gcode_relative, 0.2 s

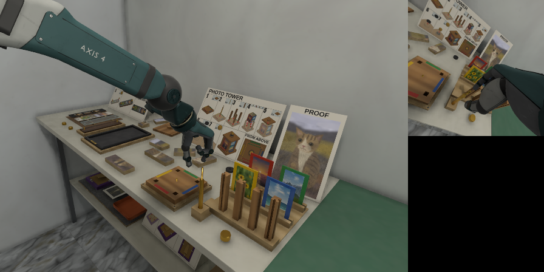R 484 -596 202, 6 3 -100, 48 -88 0, 19, tips 15 22 124, 15 71 125, 7 43 75. Base. Camera -129 -523 535, 91 -13 -39, -12 -99 5

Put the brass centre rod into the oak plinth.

G91 G1 X-1.5 Y-1.7 Z-12.1 A0.0 B0.0 C0.0 S19.4
